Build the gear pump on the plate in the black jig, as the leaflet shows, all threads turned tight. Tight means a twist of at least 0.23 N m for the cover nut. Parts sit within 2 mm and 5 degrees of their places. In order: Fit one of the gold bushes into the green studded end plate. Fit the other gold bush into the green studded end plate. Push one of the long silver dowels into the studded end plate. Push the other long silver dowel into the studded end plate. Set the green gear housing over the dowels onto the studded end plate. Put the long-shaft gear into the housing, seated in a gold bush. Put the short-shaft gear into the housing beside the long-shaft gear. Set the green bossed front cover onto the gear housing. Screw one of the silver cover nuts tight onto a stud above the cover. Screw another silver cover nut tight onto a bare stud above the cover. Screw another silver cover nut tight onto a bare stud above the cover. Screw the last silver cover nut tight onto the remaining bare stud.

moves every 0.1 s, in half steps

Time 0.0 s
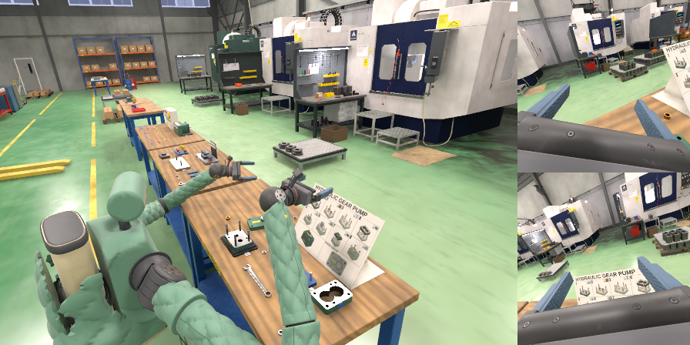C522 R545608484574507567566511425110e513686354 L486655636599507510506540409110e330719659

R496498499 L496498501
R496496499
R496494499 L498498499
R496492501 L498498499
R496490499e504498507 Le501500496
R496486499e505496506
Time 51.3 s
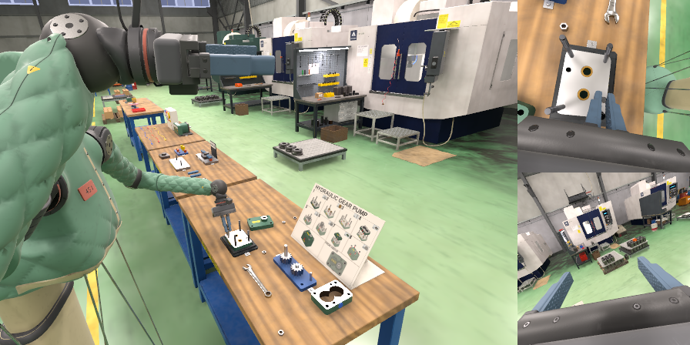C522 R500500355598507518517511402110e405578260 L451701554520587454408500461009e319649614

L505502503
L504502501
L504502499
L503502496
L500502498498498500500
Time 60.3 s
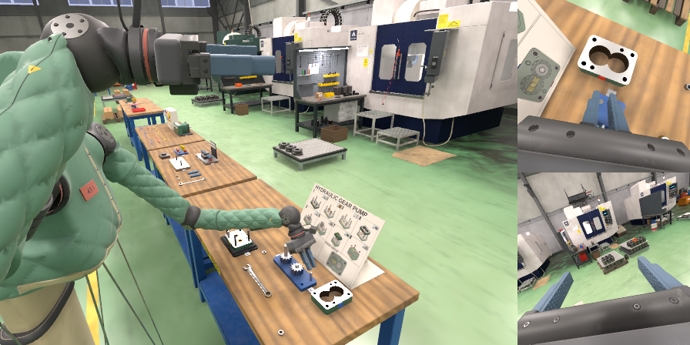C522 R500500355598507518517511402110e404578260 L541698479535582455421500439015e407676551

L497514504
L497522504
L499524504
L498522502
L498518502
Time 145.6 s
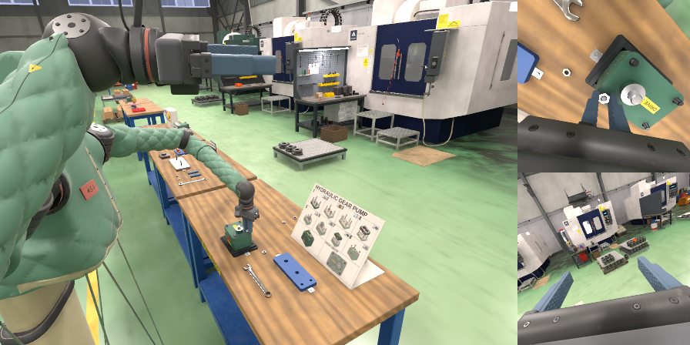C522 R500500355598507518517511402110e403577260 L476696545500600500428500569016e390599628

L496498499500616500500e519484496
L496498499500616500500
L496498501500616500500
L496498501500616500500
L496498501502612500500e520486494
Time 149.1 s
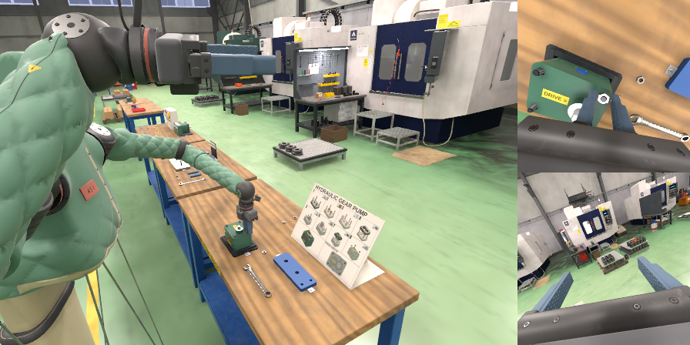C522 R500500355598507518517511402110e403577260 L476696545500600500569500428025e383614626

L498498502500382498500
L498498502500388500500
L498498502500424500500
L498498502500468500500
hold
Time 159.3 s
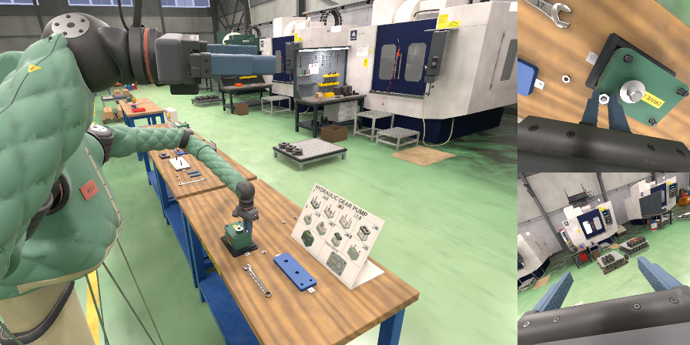C522 R500500355598507518517511402110e403577260 L476697545500600500435500576016e391599628

L498498502500522500500
hold
L498498502500498500500
hold
hold
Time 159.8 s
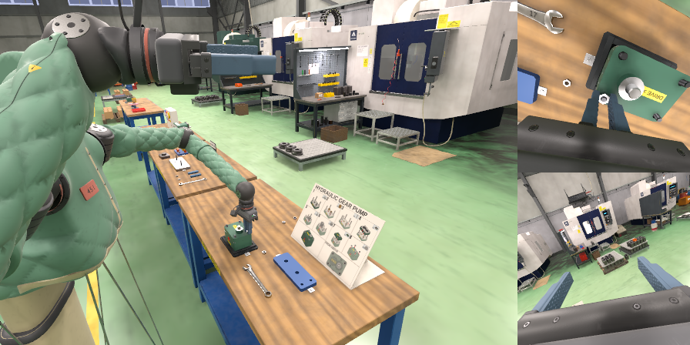C522 R500500355598507518517511402110e403577260 L476697545500600500440500580016e391599628

hold
hold
L498498502500502500510
L498498502500502500509
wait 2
L498496502
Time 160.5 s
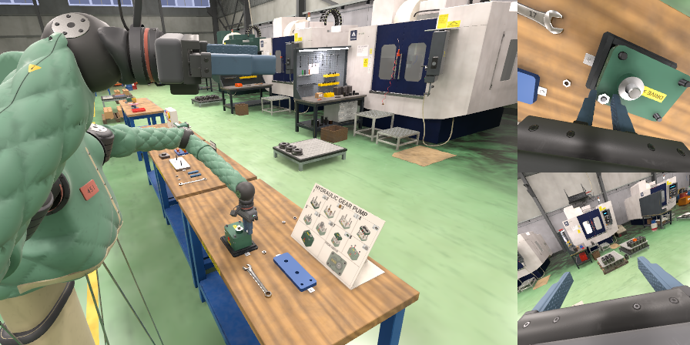C522 R500500355598507518517511402110e403577260 L476697545500600500441500580025e391599628

L498486502
L498476500500494498500
L503472496500478498500
L510476492500460500500
L515482489498444500500
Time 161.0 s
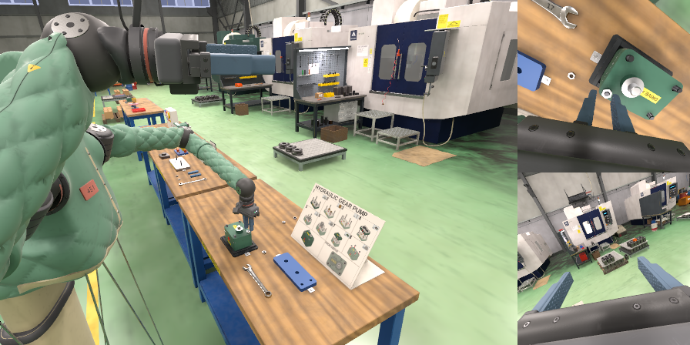C522 R500500355598507518517511402110e403577260 L478692544501600500426500567025e391598628

L517488485498430500500
L522492482500420500500e528516483
L524496481500412500500e533520478
L525500479500406500500e531524478
L522504480498404500500e530528475
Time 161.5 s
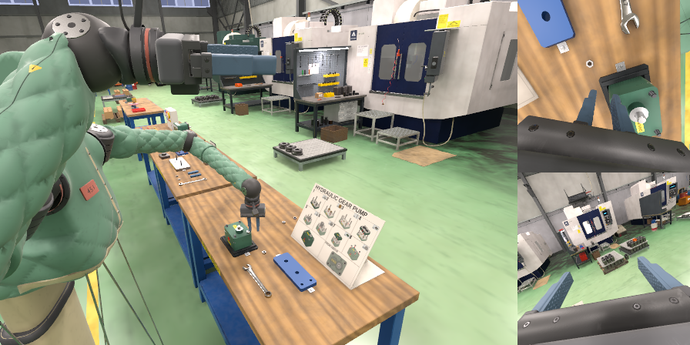C522 R500500355598507518517511402110e403577260 L484691538500600500400500497025e396602625

L524508481498404500500
L525512479500404500500
L525520479500406500500
L524526481500408500500
L522538482500412498500
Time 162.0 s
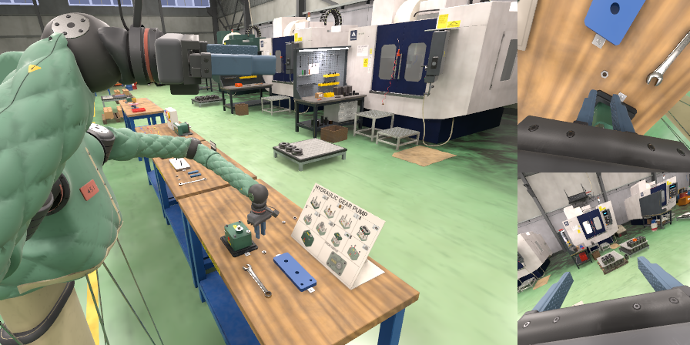C522 R500500355598507518517511402110e403577260 L491696533500600500435500424025e402611619

L518548483500424498500
L512558490500450500500
L505556497498476500500e515530477
L498544500500490498500
L500526502
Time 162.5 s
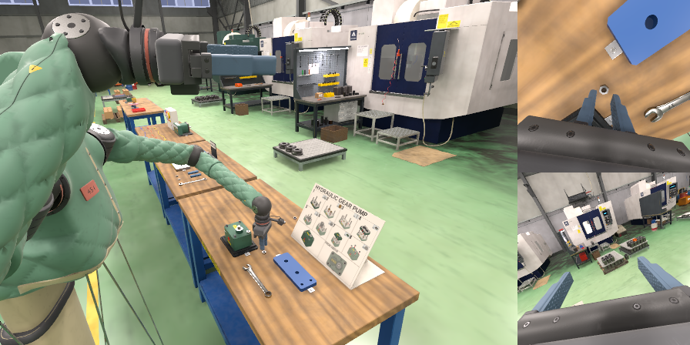C522 R500500355598507518517511402110e403577260 L494710531500600500463500407025e404620614

L498510500
hold
hold
hold
L498506502498500500505
L497514504
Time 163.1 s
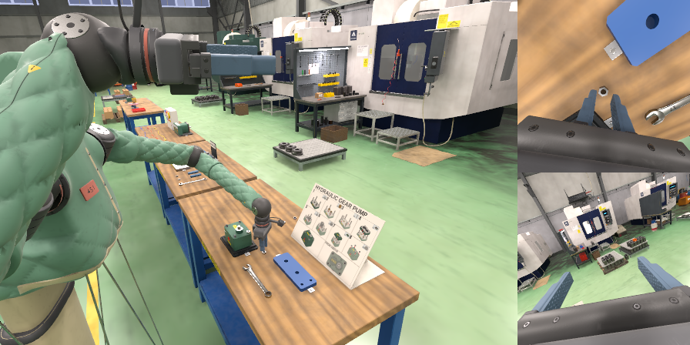C522 R500500355598507518517511402110e403577260 L494711531501600500463500407025e404621614

L497520504
L498520502
L498520502500500500500
L498516502
L498510502
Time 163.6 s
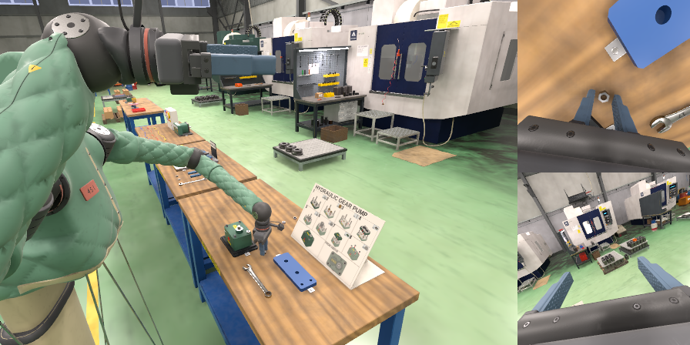C522 R500500355598507518517511402110e403577260 L494717531500600500463500407030e404623612

hold
hold
hold
L498498502500500500470
hold
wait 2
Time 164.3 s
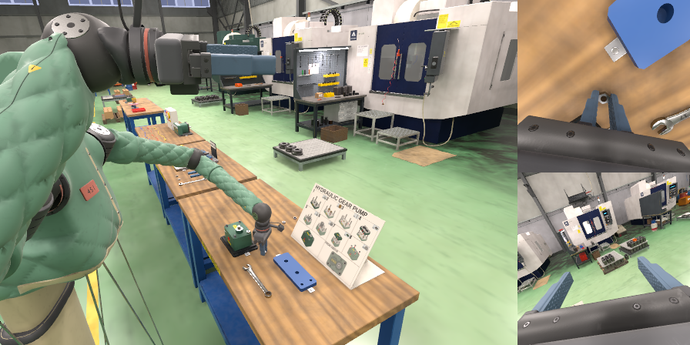C522 R500500355598507518517511402110e403577260 L494717531500600500463500407016e404623612

hold
hold
L498492502
L498484502
L498466502
L498448502
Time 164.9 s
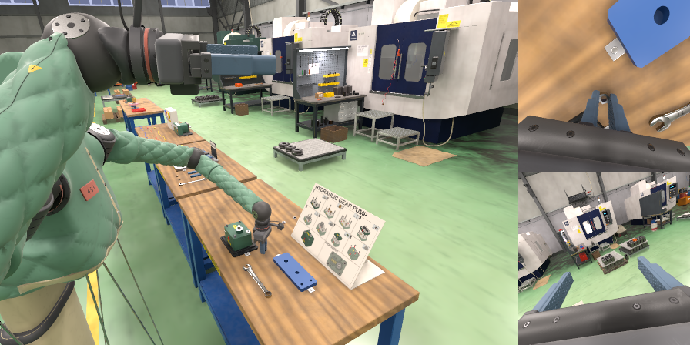C522 R500500355598507518517511402110e403577260 L494714531500600500463500407016e404622613

L500428502
L500412502
L495410503500496502500
L489424506500490502500e504468511
L477442514500474500500
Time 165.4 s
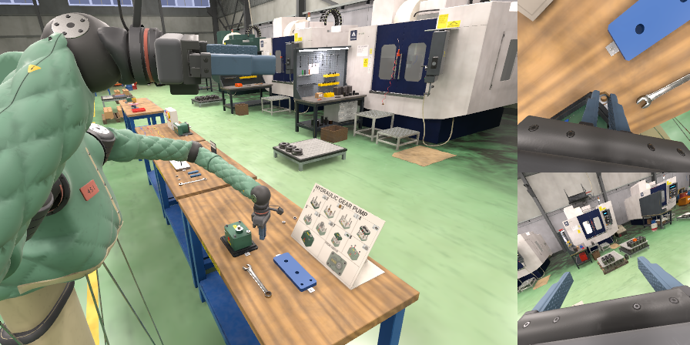C522 R500500355598507518517511402110e403577260 L493695532500600500466500406016e403614617

L464452525500452500500
L450464537500434500500
L440472541500424500500
L439478540500422500500
L439484540500420502500
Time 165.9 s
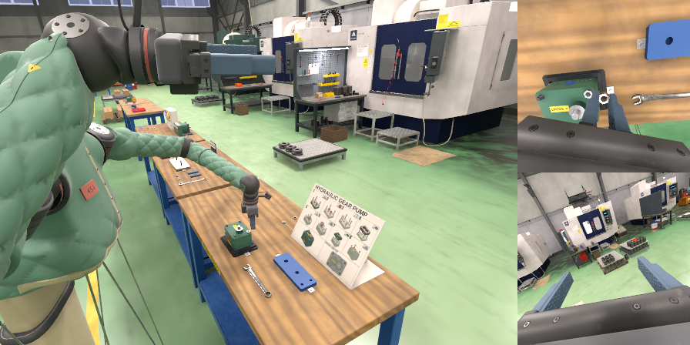C522 R500500355598507518517511402110e403577260 L481686539501600500522500403016e389610625

L441486539500422502500
L439488540500420500500e443484527
L439492540500422500500e446480526
L438494542500418500500
L439496540500420500500
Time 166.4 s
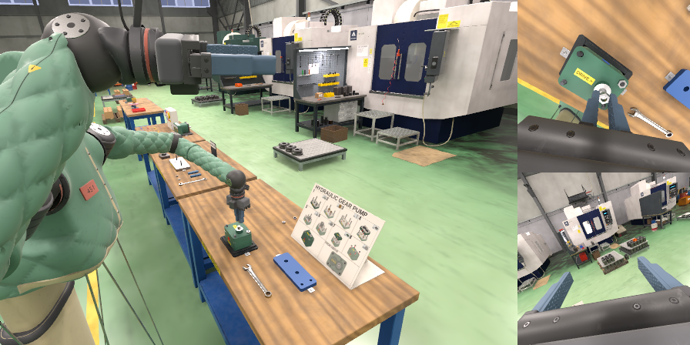C522 R500500355598507518517511402110e403577260 L465683549500600500581500441016e373606633

L439498540500420500500
L443502539500426500500
L448504536500430500500
L455508530500442502500
L467512520500458502500
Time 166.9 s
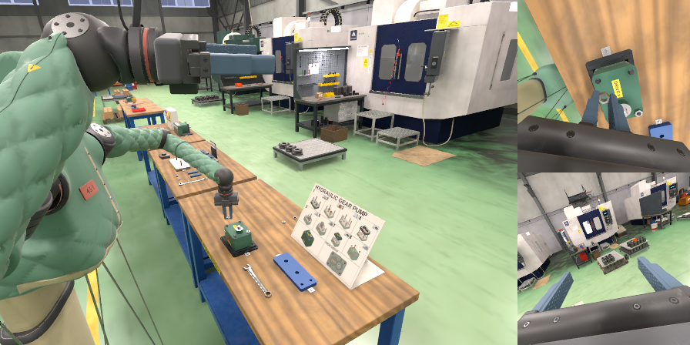C522 R500500355598507518517511402110e403577260 L451684558500600500600500501016e357600637

L479522514500472500500
L489532506
L495532503e509512496
L498524500500500500500e513508497
L500514500
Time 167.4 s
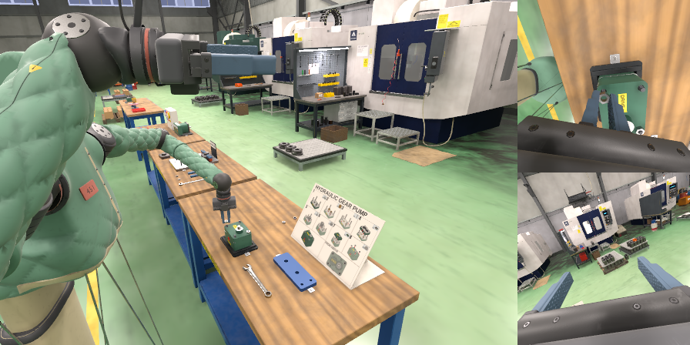C522 R500500355598507518517511402110e403577260 L449692560500600500599500513016e355601637

hold
hold
hold
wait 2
L498500500
L496504499
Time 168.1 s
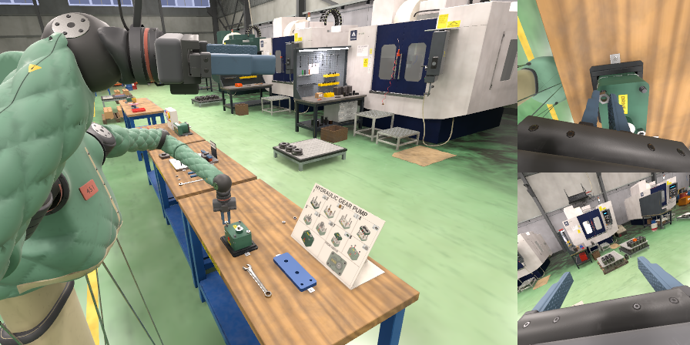C522 R500500355598507518517511402110e403577260 L449693560500600500599500513016e356601637

L496508499
L498508500
L498508500
L498508500
L498506500
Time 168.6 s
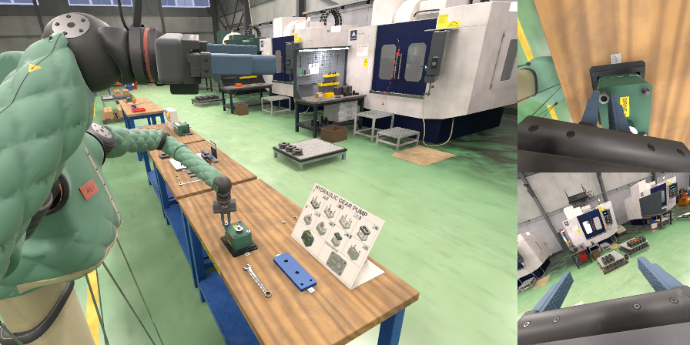C522 R500500355598507518517511402110e403577260 L449695560500600500599500513016e356602637

hold
hold
L498500502500530500500
L498500502500564500500
L498500502500592500500
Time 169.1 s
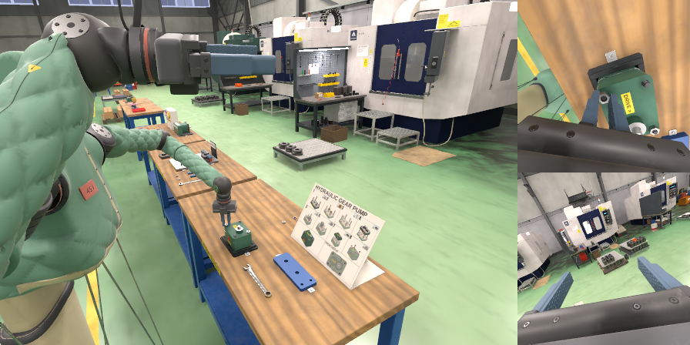C522 R500500355598507518517511402110e403577260 L449695560500600500599500485016e356602637

L498500502500608500500
L498500502500618500500e512492500
R496498501 L498500502500618500500
L498500502500618500500
L500500502500618500500
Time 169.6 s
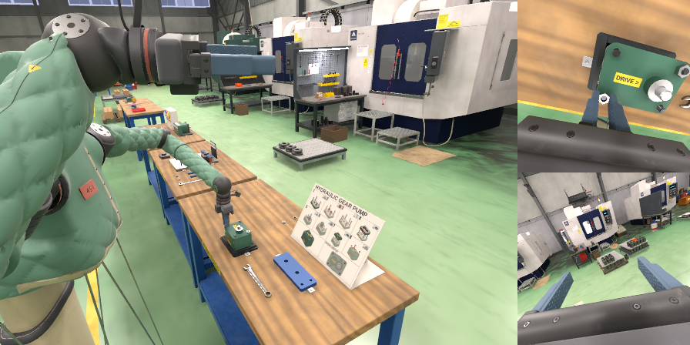C522 R500500355598507518517511402110e403577260 L448696560500600500538500407016e357600637

L500500500500620500500
L500500500500618500500e514492501
L500500500500616500500
L500500500500616500500
L500500500500616500500
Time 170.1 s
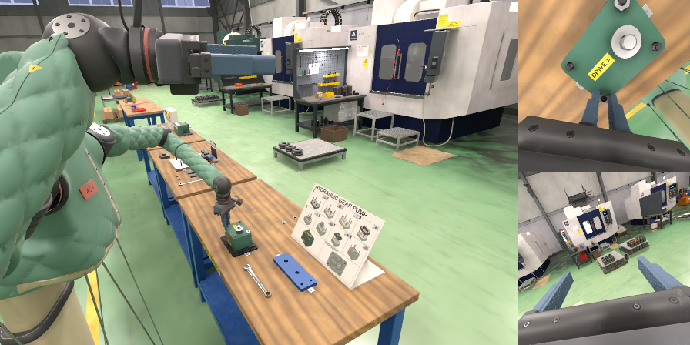C522 R500500355598507518517511402110e404577260 L448696560500600500438500421016e359598638

L500500500500616500500
L500500500500618500500e515494499
L500500500500616500500
L498500498500616500500
L498500498500618500500
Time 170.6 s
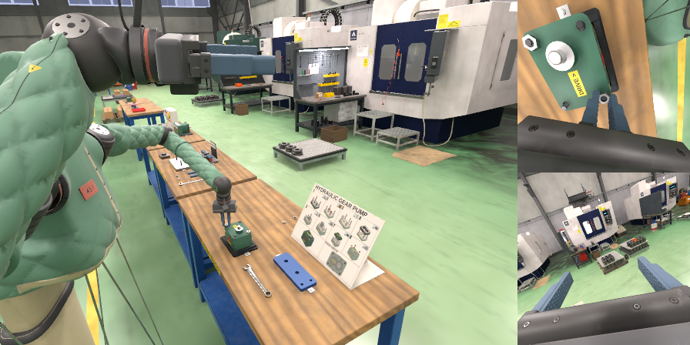C522 R500500355598507518517511402110e404577260 L449696560500600500401500514016e360596638

L498500498500618500500e515494499
L498500498500618500500
L498500498500616500500
L498500498500618500500
L498500498500618500500e516490499
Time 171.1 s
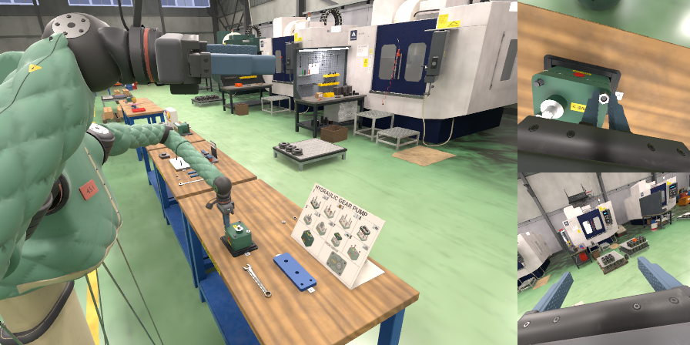C522 R500500355598507518517511402110e403577260 L449696560500600500464500593016e361594638

L498500500500616500500
L498500500500614500500
L496500499500610500500
L496498499500572500500
L498498500500528500500
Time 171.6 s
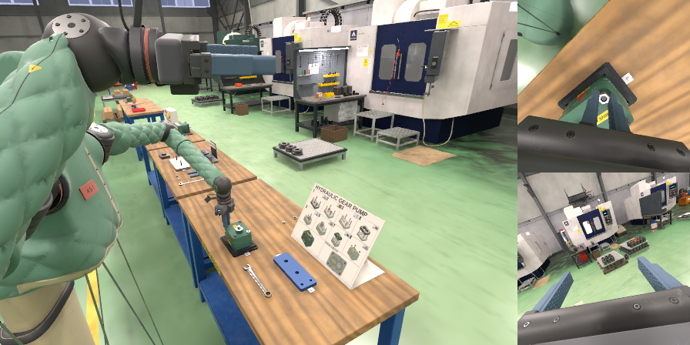C522 R500500355598507518517511402110e403577260 L449696560500600500544500590016e363591638

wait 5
L498498498
hold
hold
L498498498500496500510
L496498499500488500509
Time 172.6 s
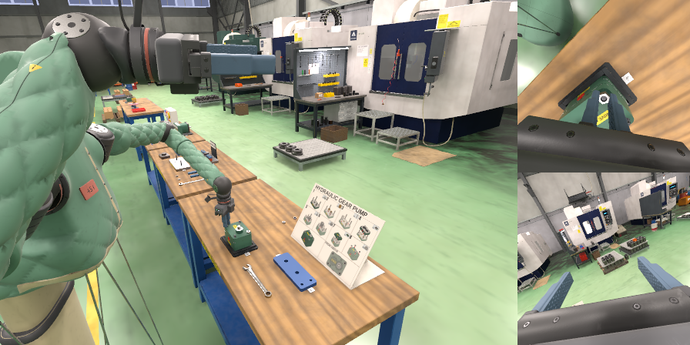C522 R500500355598507518517511402110e403577260 L449696560500600500542500591017e363592638

L496496499500462500500
L498496500500432500500
L498498500500408500500e507508497
L498500500500394500500
L500498500500388500500
